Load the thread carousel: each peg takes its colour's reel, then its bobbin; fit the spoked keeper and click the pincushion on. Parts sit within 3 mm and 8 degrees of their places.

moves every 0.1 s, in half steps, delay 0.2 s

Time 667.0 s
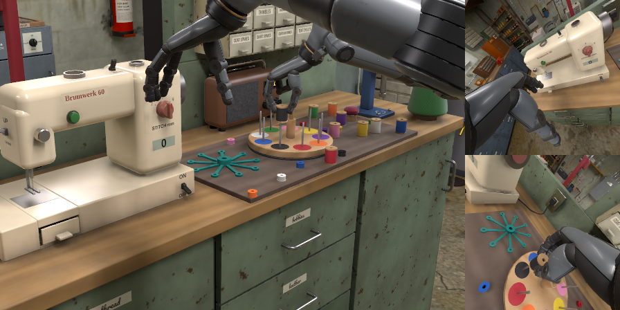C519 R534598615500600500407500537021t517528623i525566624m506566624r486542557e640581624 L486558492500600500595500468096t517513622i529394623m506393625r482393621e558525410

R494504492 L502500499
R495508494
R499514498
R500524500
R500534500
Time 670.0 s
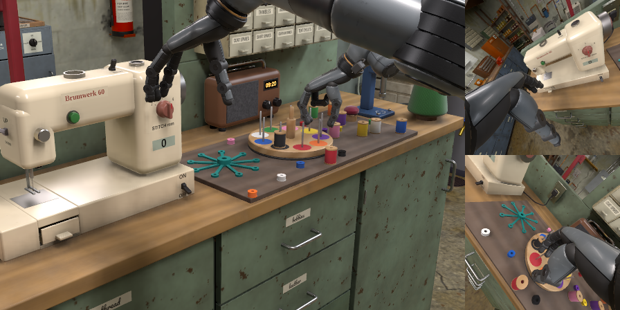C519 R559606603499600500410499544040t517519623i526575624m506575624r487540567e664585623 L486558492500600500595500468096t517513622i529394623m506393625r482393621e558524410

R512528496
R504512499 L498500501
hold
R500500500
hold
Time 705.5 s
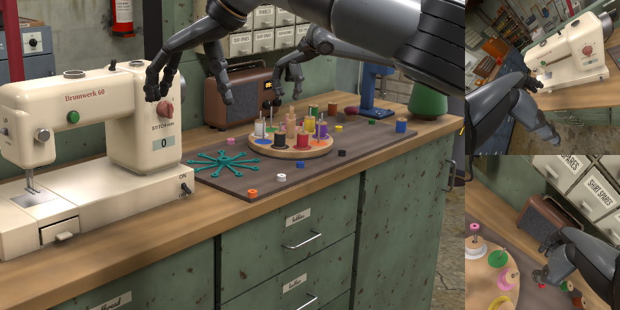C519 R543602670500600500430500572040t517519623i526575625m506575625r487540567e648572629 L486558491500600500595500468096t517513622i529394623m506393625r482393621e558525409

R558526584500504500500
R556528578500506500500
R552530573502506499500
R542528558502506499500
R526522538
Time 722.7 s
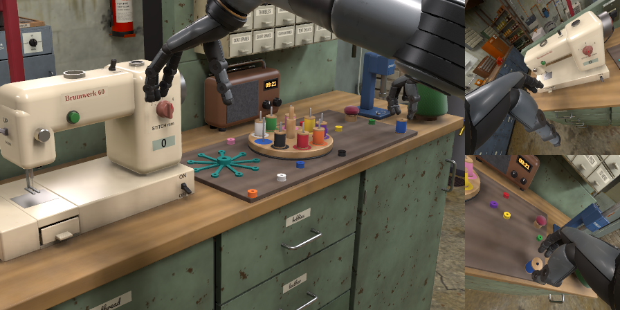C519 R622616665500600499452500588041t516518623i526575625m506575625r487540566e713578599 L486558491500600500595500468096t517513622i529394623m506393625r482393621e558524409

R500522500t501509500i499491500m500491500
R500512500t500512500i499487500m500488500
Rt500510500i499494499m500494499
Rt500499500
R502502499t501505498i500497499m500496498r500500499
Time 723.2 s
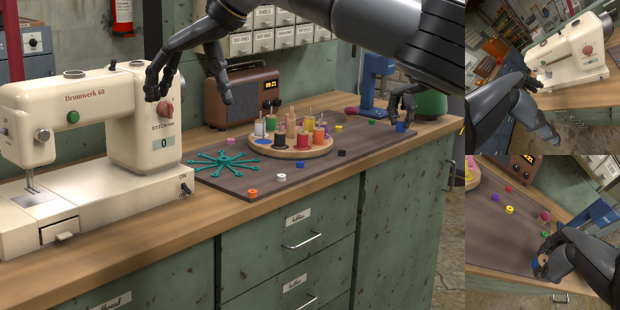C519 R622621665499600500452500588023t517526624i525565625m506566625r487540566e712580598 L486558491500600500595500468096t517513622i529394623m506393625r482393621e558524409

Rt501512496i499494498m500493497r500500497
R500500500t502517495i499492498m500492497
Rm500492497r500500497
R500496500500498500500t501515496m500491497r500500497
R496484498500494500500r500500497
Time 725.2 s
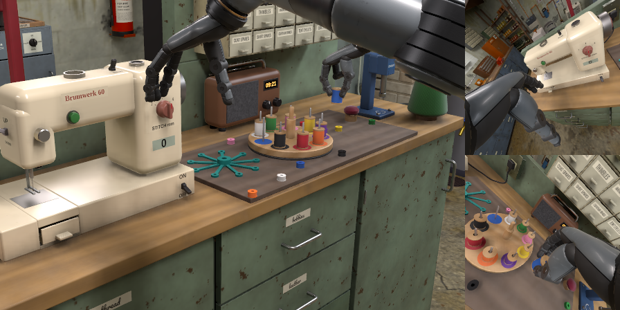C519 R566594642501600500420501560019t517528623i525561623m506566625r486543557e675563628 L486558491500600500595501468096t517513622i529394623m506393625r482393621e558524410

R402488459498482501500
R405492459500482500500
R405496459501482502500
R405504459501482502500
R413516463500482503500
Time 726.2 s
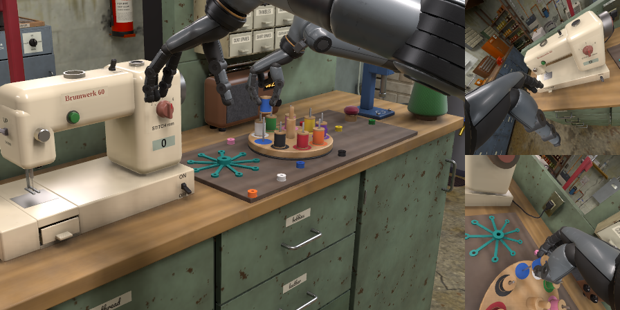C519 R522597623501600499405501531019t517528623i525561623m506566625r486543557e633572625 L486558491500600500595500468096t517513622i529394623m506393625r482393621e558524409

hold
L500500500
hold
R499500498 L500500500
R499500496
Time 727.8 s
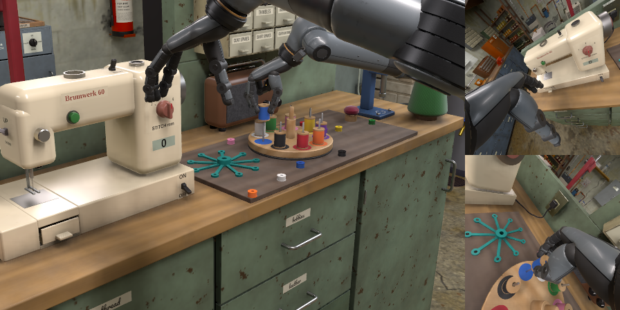C519 R522600622500600500405500530020t517528623i525562624m506566625r486543556e633574625 L486558491500600500595500468096t517513622i529394623m506393625r482393621e558524410

R500552500
R500552500
R500544500
R500530500t499507498m500493497
R501518502t500503499m500498499
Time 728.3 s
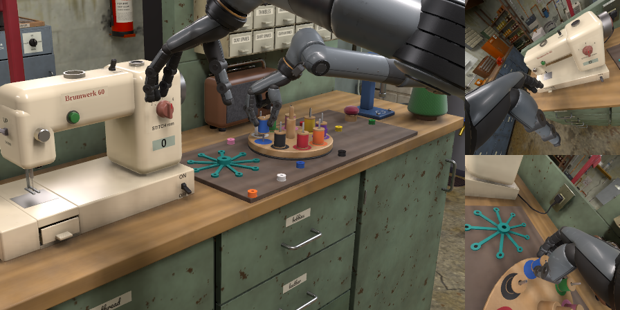C519 R522612622500600500405500530020t517528623i525562624m506566625r486543556e635579623 L486558491500600500595500468096t517513622i529394623m506393625r482393621e558524410

R501512502t500499500i500501500m500501500
Rt500499500i500502500m500501500
Rt500498500i500503500m500502500
Rt500498500i500503500m500502500
Rt500494500i501507500m500505500r500499502
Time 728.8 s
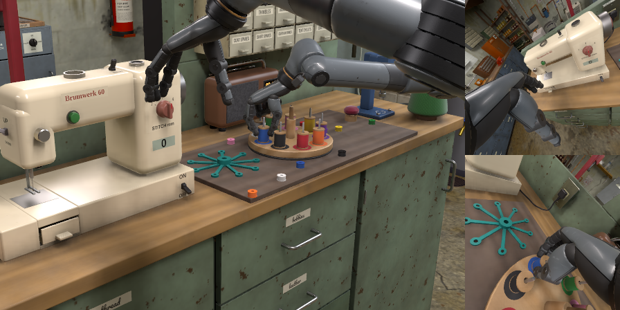C519 R522615622500600500405500531023t517526623i525563624m506568625r486543556e635580623 L486558491500600500595500468096t517513622i529394623m506393625r482393621e558524410

Ri501509500m500505500r500499505
Rt500497500r500499505
Rr500499505
R500496500r500499505
R500480500500504500500r500499505
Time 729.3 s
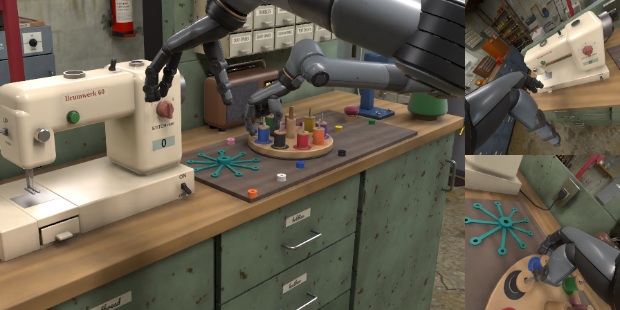C519 R522615622500600500405500531037t517520623i526573624m506574625r487542561e635580623 L486558491500600500595500468096t517513622i529394623m506393625r482393621e558524410

R498458501501508502500
R492430506501512502500
R482418512501514502500
R463442525501514502500e458468499
R448486537500514503500t500502500i500498500m500496499
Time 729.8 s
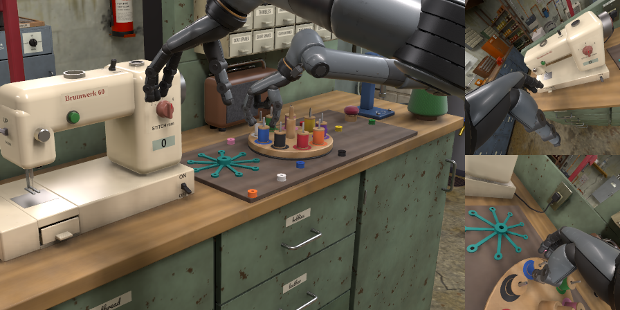C519 R521604624499600500407499537037t517520623i526573624m506574625r487540566e631576623 L486558492500600500595500468096t517513622i529394623m506393625r482393621e558524410

R439532542500512503500i500499500m500498499
R440564544501510502500t501507499i500497500m500496499r500500498
R449582536t500500501i500501500m500500501r500500501
R462580529t500505500i500497500m500497500r500500499 L502500499
R477562519t499499500i500499500m500500501r500500501
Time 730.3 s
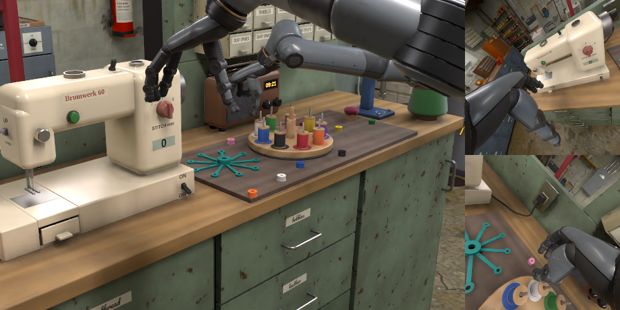C519 R506608634498600501412498547030t517524623i526571624m506570624r487540565e618575617 L486558492500600500595500468096t517513622i529394623m506393625r482393621e558525410

R490540510t500505499i500497500m500497499
R498520504t500498500i500500501m500501500 L501498502
R500508500500502500500
Ri500501500
hold
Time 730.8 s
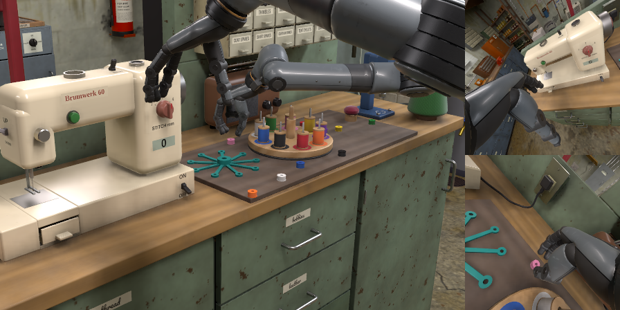C519 R502620637498600501412497547028t517526623i526570625m506569624r487540567e614577614 L486558492500600500595500468096t517513622i529394623m506393625r482393621e558525410

R499502498 L500500497
R499518498
R500530500t500502500i500496500m500497500
R500526500t500508500i499491500m500491500
R500516500t500511500i499489500m500489500
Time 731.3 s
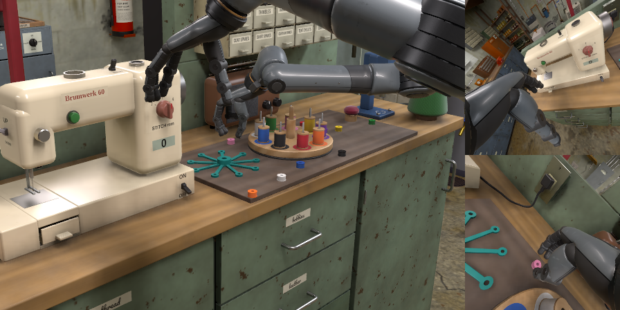C519 R501623637498600501412498548030t517524623i526570625m506570624r487540567e614579613 L486558491500600500595500468096t517513622i529394623m506393625r482393621e558525409

Rt500502500i500499500m500499500
Rt501506499i500497499m500498499r500500498
Rt501510497i500496498m500496497r500500497
Rt501511497i500494498m500494498r500500497
Rt501511497i500494498m500494498r500500497
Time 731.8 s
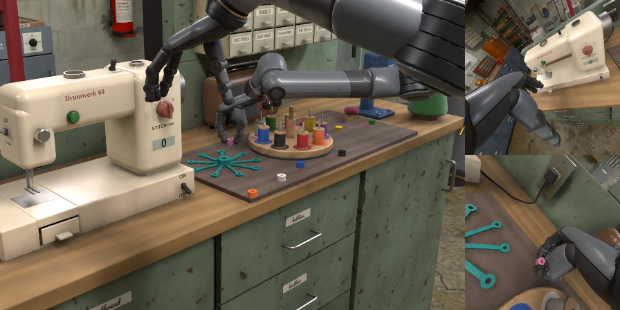C519 R501625637498600501412498548014t517532623i525562624m506563624r487540565e614579613 L486558491500600500595500468096t517513622i529394623m506393625r482393621e558525409

Rr500500497
R500498500r500500497
R500482500r500500497
R503458500
R513430503501502502500r500501497e513474523
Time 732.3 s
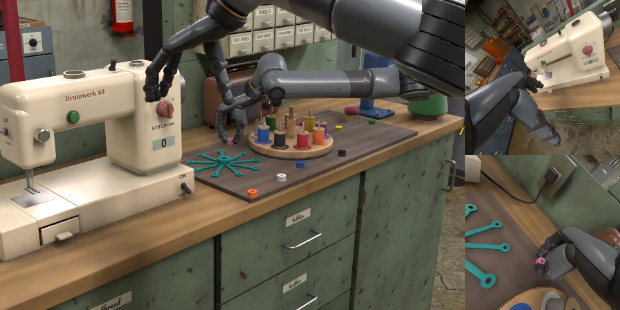C519 R501625637498600501412498548012t517533623i525561624m506562624r487540560e614579613 L486558491500600500595500468096t517513622i529394623m506393625r482393621e558525409

R526412510500504500500
R544410519500504500500 L501500502
R560422526r500501499
R577440530499502498500
R588456534499504498500
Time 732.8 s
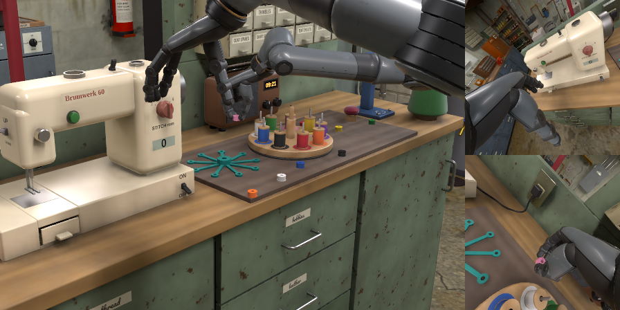C519 R508605639497600502413497550012t517533623i525561624m506562624r487541557e622573621 L486558491500600500595500468096t517513622i529394623m506393625r482393621e558524410

R593474538
R596490538499502498500
R592508536499502498500e589494520 L502500499
R579520531500504500500e581492514
R553526521
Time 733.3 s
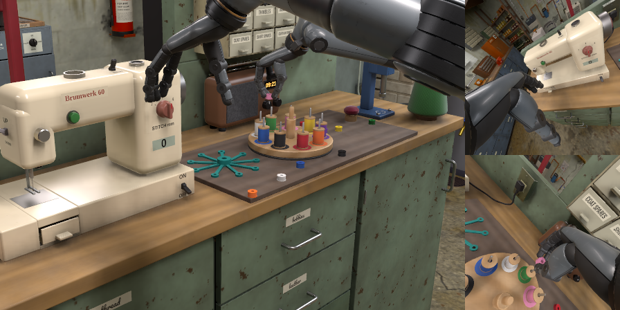C519 R532597649497600501415497552012t517533623i525561624m506562624r486542557e645571629 L486558492500600500595500468096t517513622i529394623m506393625r482393621e558525410

R526524510
R508516504
hold
R500500500499502498500
hold
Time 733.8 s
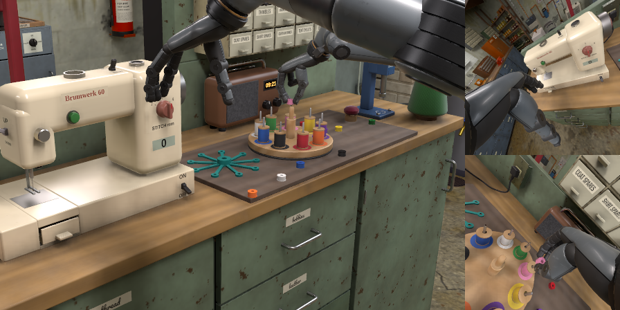C519 R542602653497600501415497553012t517533623i525561624m506562624r486542557e653571629 L486558491500600500595500468096t517513622i529394623m506393625r482393621e558525409

R500500500500500500500
R500502500
R503508500
R504514502
R503520500
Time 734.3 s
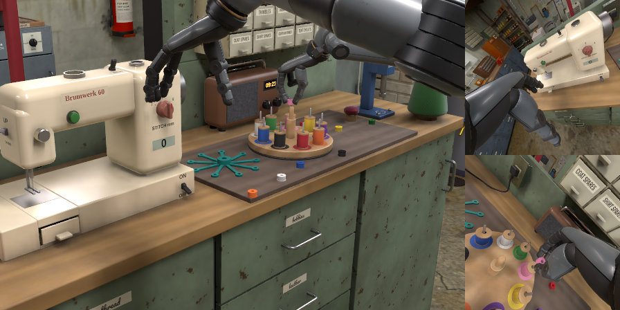C519 R542603653498600501416498554012t517533623i525561624m506562624r486542557e653572629 L486558491500600500595500468096t517513622i529394623m506393625r482393621e558525409

R500524500t500510497r500501500 L501498502
R500524500
R500520500t500507498i500496499m500496499
R501514502t500502500i500499500m500499500r500499500
R501508502t500499500i500501500m500501500
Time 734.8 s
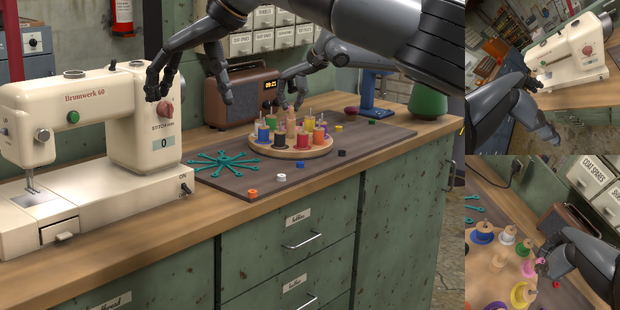C519 R542608653498600501416498554012t517533623i525561624m506562624r486543557e654574628 L486558492500600500595500468096t517513622i529394623m506393625r482393621e558525410

Rt500499500i500501500
Rt500498500i500502500m500502500 L500500500
R500500500t500498500i500503500m500503500
Rt500494500i501507500m500506500r500499502
Rt500494500r500499505
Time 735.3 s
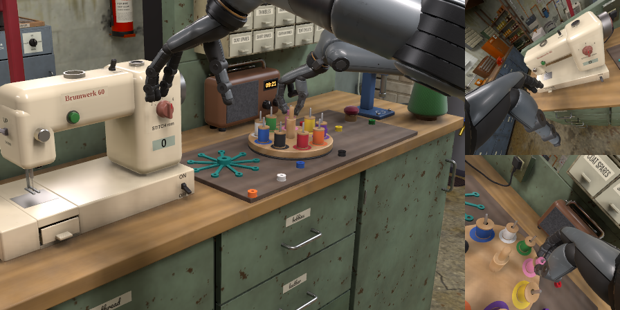C519 R542610653498600501416498554017t517530623i525563624m506564624r487542557e654574628 L486558492500600500595500468096t517513622i529394623m506393625r482393621e558525410

Rm500504500r500499507
R497498497
Rt500499500r500499505
R499500498
Rr500500502
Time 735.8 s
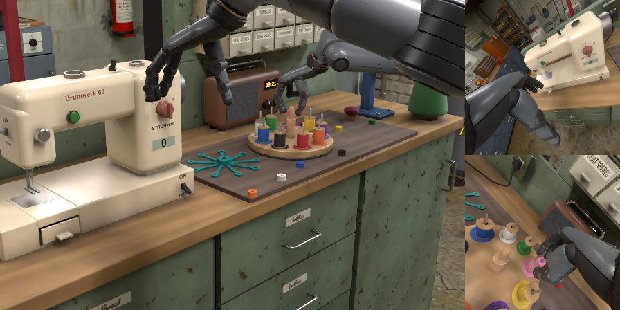C519 R542610653498600501416497554029t517524623i526570624m506570624r487541564e654574628 L486558492500600500595500468096t517513622i529394623m506393625r482393621e558525410

hold
hold
R500490500500502500500
R500476500500504500500
R508462504500506500500
R522454508500510500500
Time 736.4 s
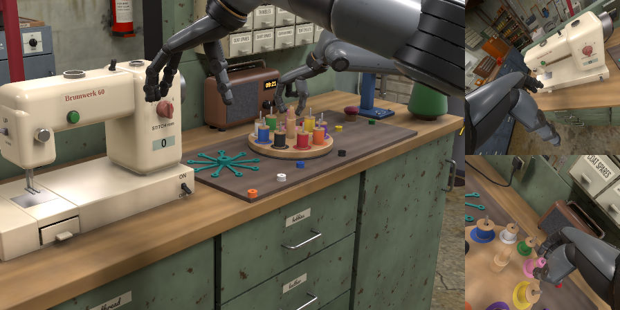C519 R542608653498600501416497555029t517524623i526570624m506570624r487540566e653574628 L486558492500600500595500468096t517513622i529394623m506393625r482393621e558525410

R545470517500512500500 L502500499
R564502525500510500500
R574534530500510500500 L501498502
R574552530500510500500
R563562526500510500500
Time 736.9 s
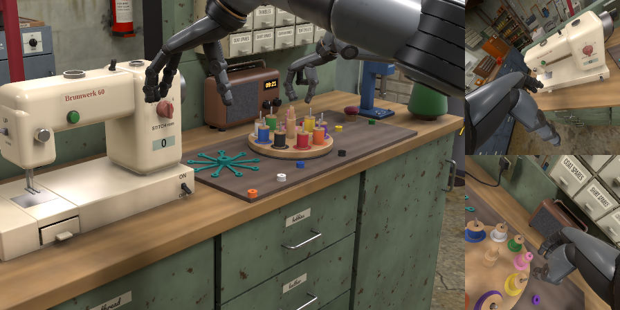C519 R553603657498600501421497562030t517524623i526570624m506570624r487540566e665570629 L486558491500600500595500468096t517513622i529394623m506393625r482393621e558525410

R549562519500510500500
R533552512499510498500 L500502497
R518538506500508497500
R507522502502506499500e502502499
R503510500
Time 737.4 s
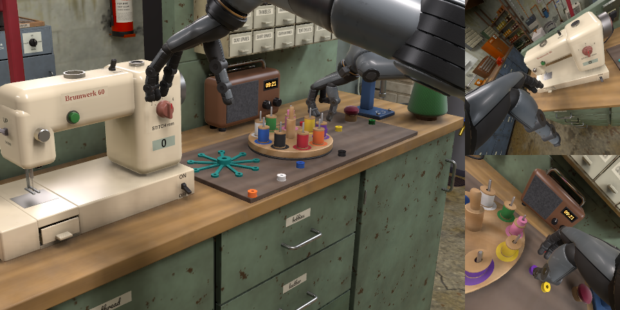C519 R566618662498600501428498569030t517524623i526570624m506570624r487540566e675572626 L486558491500600500595500468096t517513622i529394623m506393625r482393621e558524409

hold
hold
hold
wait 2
R503500503 L498498501
hold
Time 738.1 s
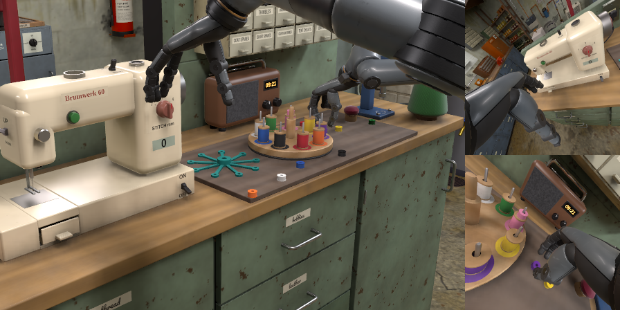C519 R567620662498600502429498570030t517524623i526570624m506570624r487540566e675572626 L486558491500600500595500468096t517513622i529394623m506393625r482393621e558524409

hold
R500504500
R500518500
R500534497498500501500t500502500i500498500m500497500
R500530497t500508500i499493500m500492500
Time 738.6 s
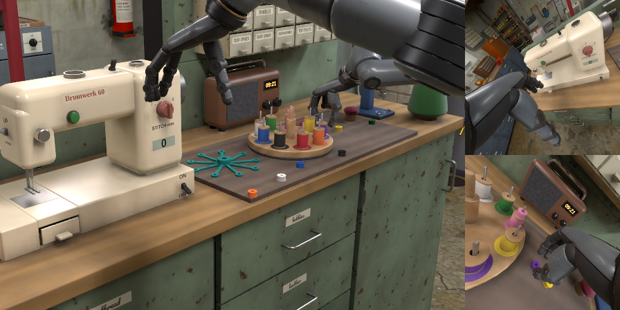C519 R567622663498600502429498570030t517524623i526570624m506570624r487540566e675573626 L486558491500600500595500468096t517513622i529394623m506393625r482393621e558524410

R500516500t500511500i499489500m500489500 L502500499
Rt500502500i500499500m500499500
Rt501507498i500498499m500497498r500500499
Rt501510497i500496499m500495498r500500497
Rt501512497i500495499m500494498
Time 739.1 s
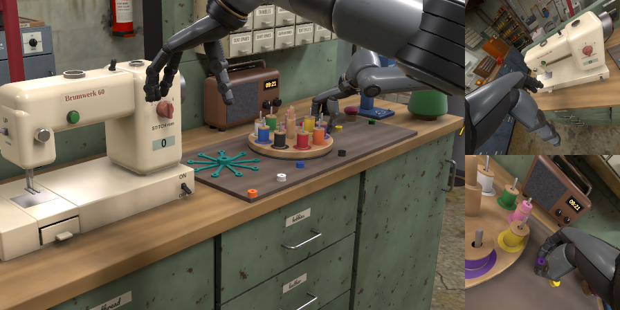C519 R567626662498600501429498570016t517531623i525563624m506563624r487540566e675575625 L486558491500600500595501468096t517513622i529394623m506393625r482393621e558524409

Rt501510497r500500497
Rt501511497i500495498m500495498r500500497
R500498500m500494498r500500497
R499482498500498500500r500500497
R496460493500496500500r500500497
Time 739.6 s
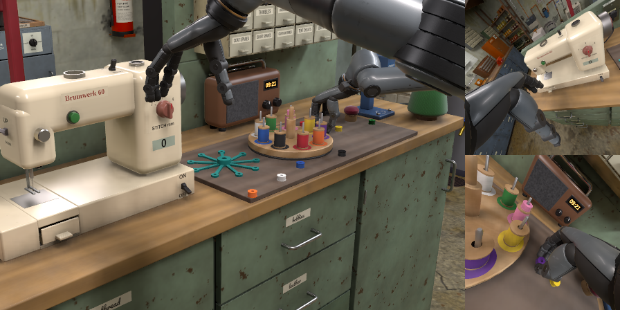C519 R567626662498600501429498570012t517533623i525562624m506562624r487540561e675575625 L486558491500600500595500468096t517513622i529394623m506393625r482393621e558524409

R494430477500494500500
R490414456500492500500r500501498
R487414436500490500500
R484428423500490500500
R482448414500492500500r500501499
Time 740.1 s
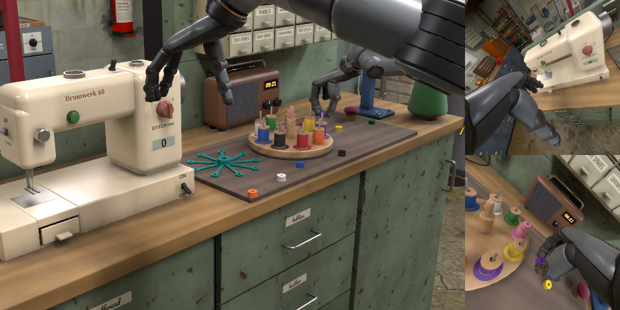C519 R565608654497600501425497566012t517533623i525562624m506561624r487541558e676568627 L486558491500600500595500468096t517513622i529394623m506393625r482393621e558524409

R482468414500492500500e484494505
R487494436499492498500
R494510464 L500500503
R499512486500498500500 L500500503
hold
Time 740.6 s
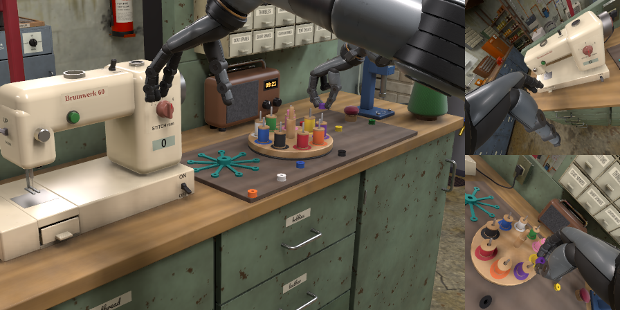C519 R562602635498600501421498561012t517533623i525562624m506561624r487542557e673567628 L486558491500600500595500468096t517513622i529394623m506393625r482393621e558525410

R500500500
hold
hold
R499500498 L500500497
R499502498
R497504497
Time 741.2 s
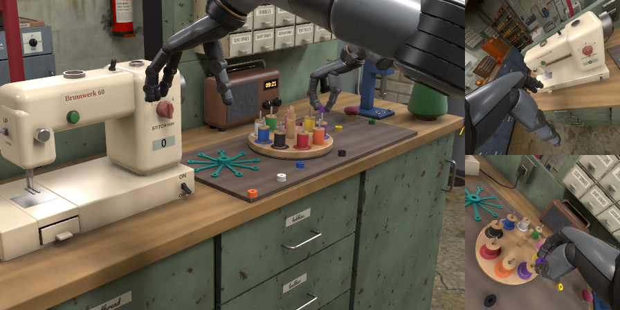C519 R562602635498600501420497560012t517533623i525562624m506561624r487542557e673567628 L486558491500600500595500468096t517513622i529394623m506393625r482393621e558524409

R497506497
R499508498
R500514500
R503520500
R502526499
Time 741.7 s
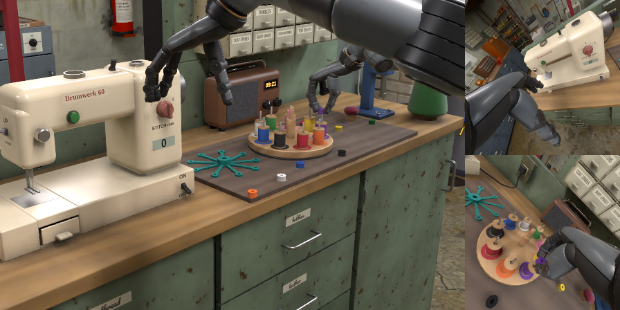C519 R561604634498600501420497560012t517533623i525562624m506561624r487542557e673568628 L486558491500600500595500468096t517513622i529394623m506393625r482393621e558524409

R500524500t500510497r500501500
R498518501t500505499i500498500m500497499
R500510500t501500500i500499500m500499500r500499500 L500500500
R500506500t500499500i500501500m500501500r500499500
Rt500499500i500502500m500502500
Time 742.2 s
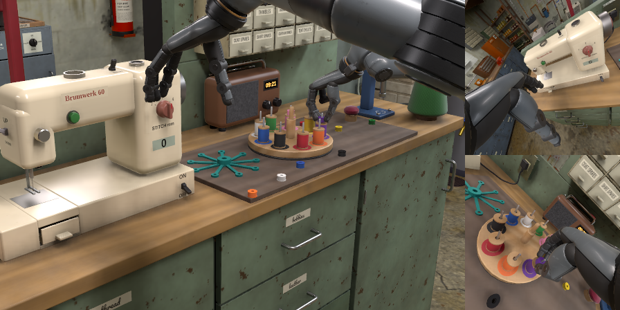C519 R561610634498600501420497560013t517532623i525562624m506562624r486543557e673571627 L486558491500600500595500468096t517513622i529394623m506393625r482393621e558524409

Rt500499500i500503500m500503500
Rt500498500i500503500m500503500
Rt500493500i500505500m500506500r500499504
Rr500499505
Ri500503500m500504500r500499505
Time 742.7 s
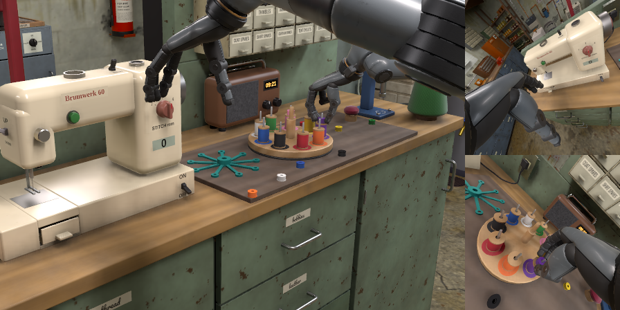C519 R561610634498600501420497560021t517528623i525566624m506566624r487542558e673571627 L486558491500600500595500468096t517513622i529394623m506393625r482393621e558524409

Ri500502500r500499506 L501500502
R501492502
R501480502500504500500r500500503
R510474515500506500500
R520480540500508500500r500500501
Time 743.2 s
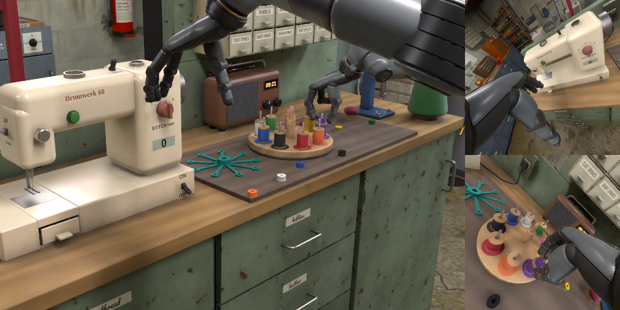C519 R561608635498600501421497561029t517524623i526570624m506570624r487540566e673570627 L486558492500600500595500468096t517513622i529394623m506393625r482393621e558525410

R533496566500510500500
R542514580500510500500
R544526585500510500500
R543532584500510500500e528486493
R541538578500510500500e519490495
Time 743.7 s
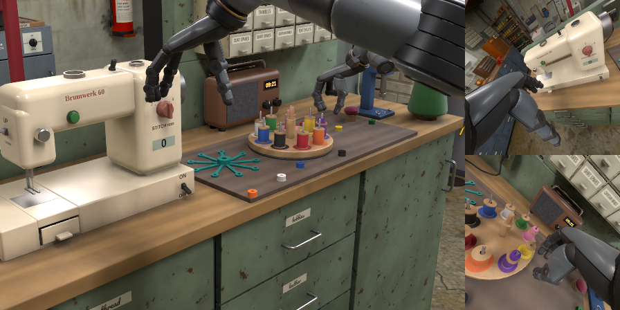C519 R570609652498600501427498568030t517524623i526570624m506570624r487540567e680565626 L486558492500600500595500468096t517513622i529394623m506393625r482393621e558525410

R536544569502510499500 L499500498
R526542551502510499500
R517534530500508500500
R509522514
R503510503500502500500
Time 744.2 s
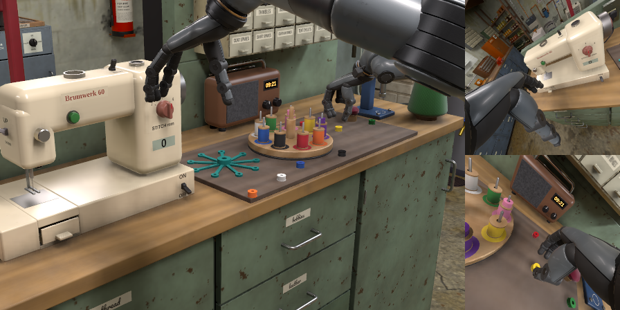C519 R578619668498600501433498574030t517524623i526570624m506570624r487540567e683566625 L486558492500600500595500468096t517513622i529394623m506393625r482393621e558525410

hold
hold
hold
R500516500
R502532499503502500500t500502500i500499500m500497500
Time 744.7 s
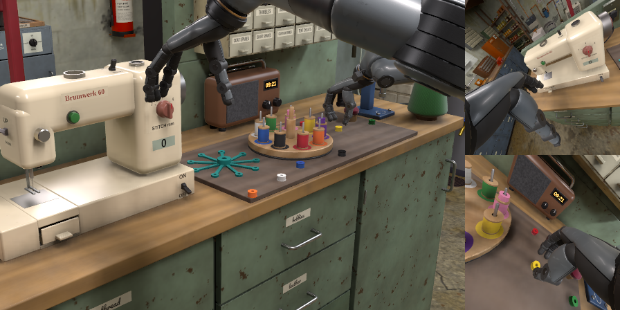C519 R578620668498600501433498574030t517524623i526570624m506570624r487540567e683567625 L486558491500600500595500468096t517513622i529394623m506393625r482393621e558525410

R502530499t500507500i499493500m500492500
R500516500500500500500t500511500i499490500m500489500
R500506500i499491500m500495500
Rt500503500i500496500m500498500
Rt500501499i500501500m500498499 L500500500
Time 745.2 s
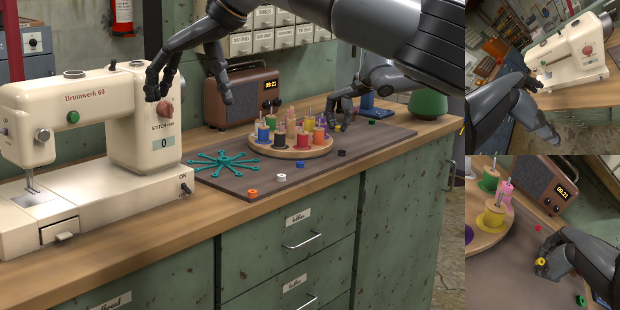C519 R578626668498600502434497575014t517531624i525561624m506562625r487540567e683570624 L486558491500600500595500468096t517513622i529394623m506393625r482393621e558525410

Rt501506498i500498499m500495498r500500498
Rt501511497i500496498m500493497r500500497
Rt501512496i500495498m500493497r500500497
R500500500r500500497
R496486498t501511497r500500497
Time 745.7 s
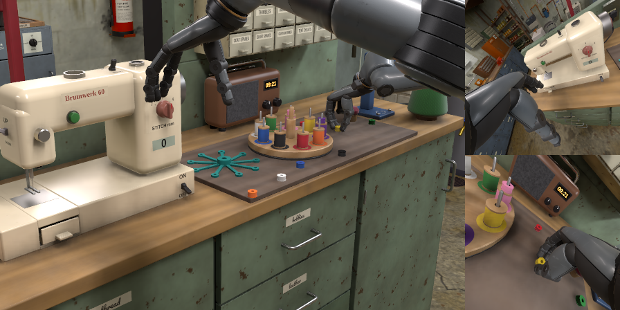C519 R578626668498600502434498575012t517532623i525561624m506561624r487540564e683570624 L486558491500600500595500468096t517513622i529394623m506393625r482393621e558525410

R488470492500498500500m500493497r500500497
R472450479500496500500r500500497
R461438465500496500500
R453432458500496500500r500501498
R448434455500496500500
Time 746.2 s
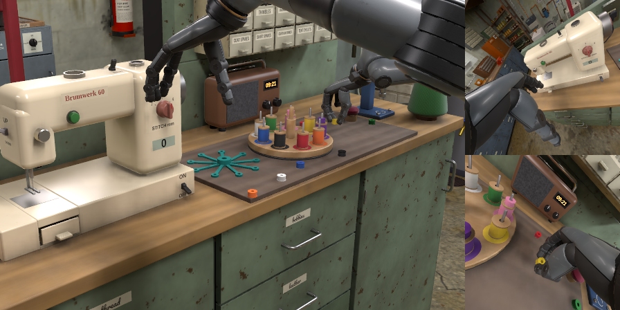C519 R573616664498600502432497573012t517532623i525561624m506561624r487540559e680568626 L486558491500600500595500468096t517513622i529394623m506393625r482393621e558525410

R444438453500496500500
R442444452500494500500t500511497r500501498
R446460453
R454478460498496501500
R471500474498496501500
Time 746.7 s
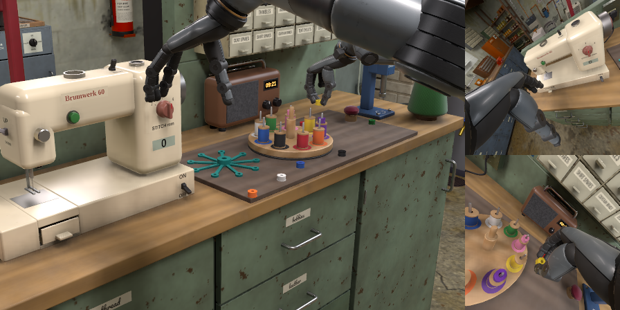C519 R559601651498600502429497571012t517532623i525561624m506561624r487542557e667569629 L486558491500600500595500468096t517513622i529394623m506393625r482393621e558525410

R488516489
R497514497
hold
L500500500
hold
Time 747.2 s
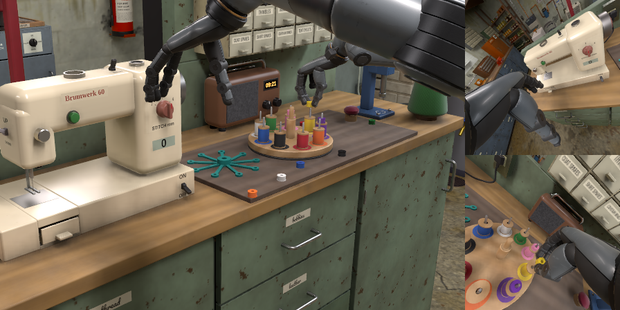C519 R555602648498600501428497569012t517532623i525561624m506561624r487542556e664571629 L486558492500600500595500468096t517513622i529394623m506393625r482393621e558525410

hold
R500502497
R500504497
R500508497
R500510500
R500516500
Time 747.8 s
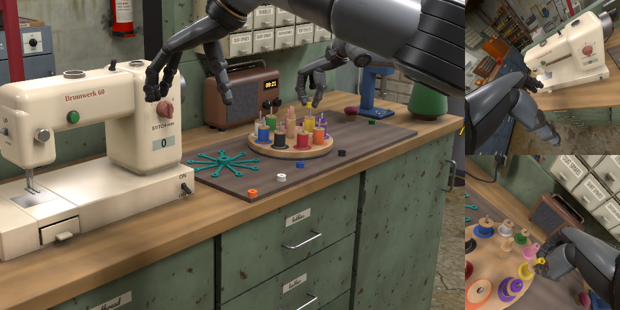C519 R555603647498600501428497569012t517532623i525561624m506561624r487542556e664572628 L486558492500600500595500468096t517513622i529394623m506393625r482393621e558525410

R500522500e504500499
R500524500
R500522500t500509497i500497499m500495498r500501500
R500516500t500503500i500499500m500498500
R500508500t500499500i500501500m500501500r500499500
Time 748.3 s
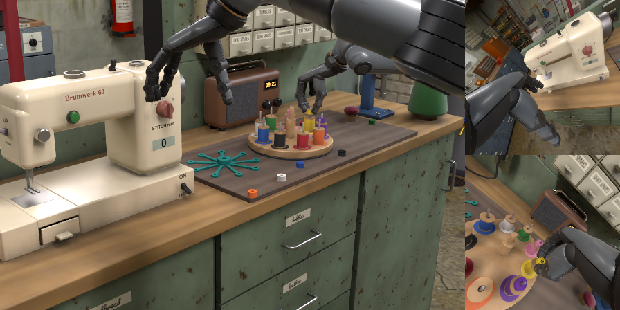C519 R555609647498600501428497569012t517532623i525560624m506561624r487542556e665573628 L486558492500600500595500468096t517513622i529394623m506393625r482393621e558524410

R500504500t500499500i500501500m500501500r500499500
Rt500499500i500502500m500502500
Rt500498500i500503500m500502500
Rt500494500i501506501m500507500r500500502
Rt500494500i501506501r500499505
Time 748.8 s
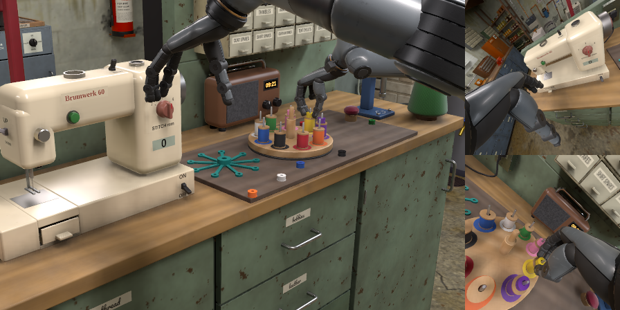C519 R555610647498600501428497569017t517530624i525563624m506564625r487542556e665573628 L486558491500600500595500468096t517513622i529394623m506393625r482393621e558524410

Rr500499505
Ri500503500r500499506
R501496502r500500505
R501484502r500500504
R500468503
